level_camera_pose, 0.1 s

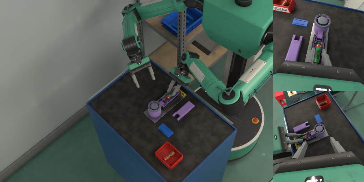R -85 1654 1113, 29 78 -55, -88 0 -47, 80. L 47 1759 1110, -47 76 -45, -68 1 73, 24. Camera 2788, -7 84 54, 100 8 0
R479913528529578445412500453080 L512940527453576455432501573024

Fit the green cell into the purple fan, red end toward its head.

L512939527452575455432501573024
